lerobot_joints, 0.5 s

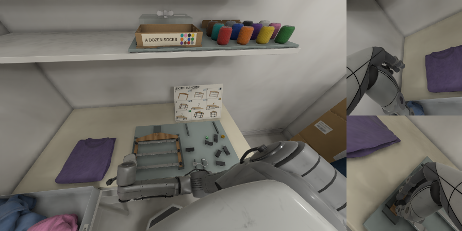R joints 15 2 -61 94 -22 -88 73, 477 57 807, 0 0 -100, 99 -14 0, 10, tips 16 36 134, 26 61 135, 7 63 135, -11 47 60. L joints 2 77 12 136 65 -82 42, 496 450 1171, 0 0 -100, -100 0 0, 104, tips 9 10 133, 25 -112 135, 6 -113 135, -11 -113 131. Torso joints 835. Base. Head -29 46. Camera 125 -35 1536, 61 -34 -72, -48 -88 0
{"right_j1.pos": 14.7, "right_j2.pos": 2.2, "right_j3.pos": -61.3, "right_j4.pos": 94.5, "right_j5.pos": -22.0, "right_j6.pos": -87.8, "right_j7.pos": 72.8, "right_grip.pos": 9, "right_thumb_x.pos": 16.2, "right_thumb_y.pos": 36.3, "right_thumb_z.pos": 134.0, "right_index_x.pos": 25.8, "right_index_y.pos": 61.3, "right_index_z.pos": 135.3, "right_middle_x.pos": 6.7, "right_middle_y.pos": 63.2, "right_middle_z.pos": 135.4, "right_ring_x.pos": -10.8, "right_ring_y.pos": 46.9, "right_ring_z.pos": 60.2, "left_j1.pos": 1.6, "left_j2.pos": 76.5, "left_j3.pos": 12.4, "left_j4.pos": 135.7, "left_j5.pos": 64.9, "left_j6.pos": -82.1, "left_j7.pos": 42.2, "left_grip.pos": 100, "left_thumb_x.pos": 8.8, "left_thumb_y.pos": 9.9, "left_thumb_z.pos": 133.1, "left_index_x.pos": 24.9, "left_index_y.pos": -112.5, "left_index_z.pos": 134.8, "left_middle_x.pos": 6.5, "left_middle_y.pos": -112.6, "left_middle_z.pos": 135.3, "left_ring_x.pos": -11.4, "left_ring_y.pos": -113.3, "left_ring_z.pos": 131.3, "t1.pos": 835.4, "forward.pos": 0.0, "left.pos": 0.0, "turn_left.pos": 0.0, "pan.pos": -28.6, "tilt.pos": 45.7}

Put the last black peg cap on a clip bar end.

{"right_j1.pos": 14.7, "right_j2.pos": 2.2, "right_j3.pos": -61.3, "right_j4.pos": 94.5, "right_j5.pos": -22.0, "right_j6.pos": -87.9, "right_j7.pos": 72.8, "right_grip.pos": 16, "right_thumb_x.pos": 15.9, "right_thumb_y.pos": 31.8, "right_thumb_z.pos": 134.2, "right_index_x.pos": 25.7, "right_index_y.pos": 65.6, "right_index_z.pos": 135.5, "right_middle_x.pos": 6.7, "right_middle_y.pos": 67.6, "right_middle_z.pos": 135.5, "right_ring_x.pos": -10.8, "right_ring_y.pos": 47.0, "right_ring_z.pos": 60.2, "left_j1.pos": 1.6, "left_j2.pos": 76.5, "left_j3.pos": 12.4, "left_j4.pos": 135.7, "left_j5.pos": 64.9, "left_j6.pos": -82.1, "left_j7.pos": 42.2, "left_grip.pos": 100, "left_thumb_x.pos": 8.8, "left_thumb_y.pos": 9.9, "left_thumb_z.pos": 133.1, "left_index_x.pos": 24.9, "left_index_y.pos": -112.5, "left_index_z.pos": 134.8, "left_middle_x.pos": 6.5, "left_middle_y.pos": -112.6, "left_middle_z.pos": 135.3, "left_ring_x.pos": -11.4, "left_ring_y.pos": -113.3, "left_ring_z.pos": 131.3, "t1.pos": 835.4, "forward.pos": -0.1, "left.pos": 0.0, "turn_left.pos": 0.0, "pan.pos": -28.6, "tilt.pos": 45.7}
